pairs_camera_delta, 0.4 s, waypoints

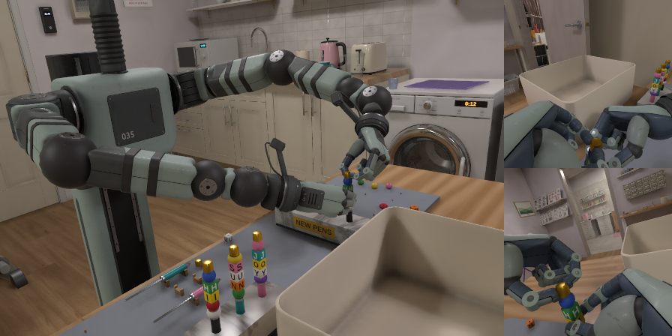R 183 53 736, 69 9 72, 70 17 -69, 4, tips 14 24 104, 14 44 105, 5 38 53, -8 37 47. L 181 21 729, -60 80 -1, -38 -27 89, 3, tips 17 -26 92, 16 -46 91, 6 -37 54, -8 -34 49. Base. Camera 410, -8 -94 -32

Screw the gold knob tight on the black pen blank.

R: position x=+1 y=+0 z=+2 rotation rx=+0.0 ry=-0.3 rz=-0.1 grip=-4 thumb thumb_x=+6 thumb_y=+39 thumb_z=-22 index index_x=+9 index_y=-34 index_z=-26 middle middle_x=+0 middle_y=+0 middle_z=-1 ring ring_x=+0 ring_y=+0 ring_z=+0 | L: position x=-2 y=+0 z=+0 rotation rx=+0.3 ry=+2.2 rz=+0.8 grip=-2 thumb thumb_x=+0 thumb_y=+1 thumb_z=+0 index index_x=+0 index_y=+0 index_z=+0 middle middle_x=+0 middle_y=+0 middle_z=-1 ring ring_x=+0 ring_y=+0 ring_z=-1 | base forward=+0 left=+0 turn_left=+0.0
